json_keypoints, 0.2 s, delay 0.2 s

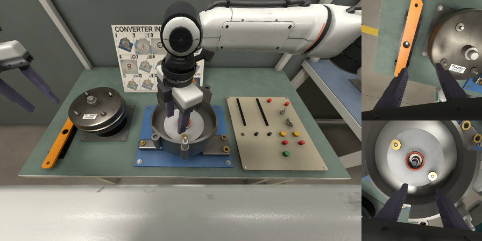R 368 15 159, -4 6 -100, -85 -53 0, 61. L 418 444 188, -15 -7 -99, 43 -90 0, 61. Base. Head 0 57. Camera 140 0 519, 54 0 -84, 0 -100 0
{"right": {"points": [371.9, 7.8, 278.7, 401.8, 36.7, 159.1, 333.3, -5.8, 159.0]}, "left": {"points": [436.9, 452.4, 306.1, 435.6, 407.2, 187.9, 401.2, 480.2, 187.9]}, "base": [0.0, 0.0, 0.000], "head": [-0.002, 1.000]}

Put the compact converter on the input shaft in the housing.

{"right": {"points": [414.9, 55.7, 263.9, 442.7, 98.1, 147.9, 366.7, 70.9, 147.8]}, "left": {"points": [453.7, 467.7, 294.2, 456.1, 416.3, 178.5, 403.6, 477.6, 178.4]}, "base": [0.1, 0.0, 0.000], "head": [0.000, 0.999]}
